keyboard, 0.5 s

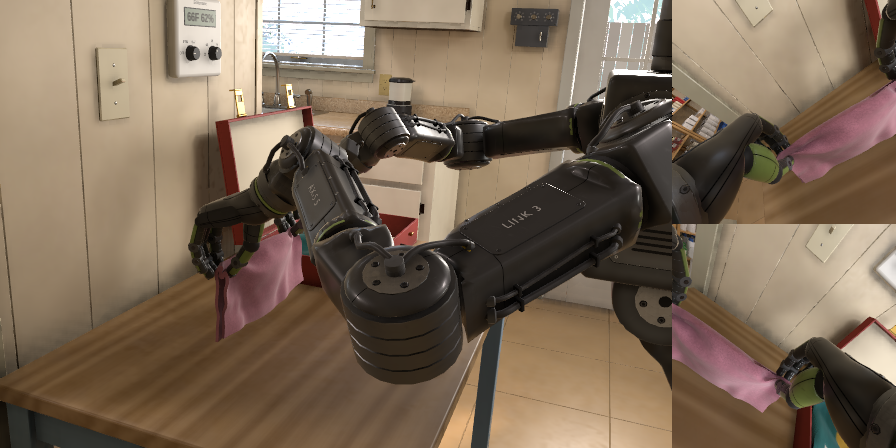R -61 302 1027, -21 98 2, -92 -20 33, 5, tips 16 41 122, 20 60 125, 4 61 125, -13 56 122, -27 58 109. L -138 306 836, -15 98 14, 89 20 -41, 6, tips 17 -40 123, 21 -61 125, 4 -61 125, -13 -55 122, -27 -58 109. Base. Camera 461, 1 27 96, 100 -4 0

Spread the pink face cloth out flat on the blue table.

R> x5 L> x5
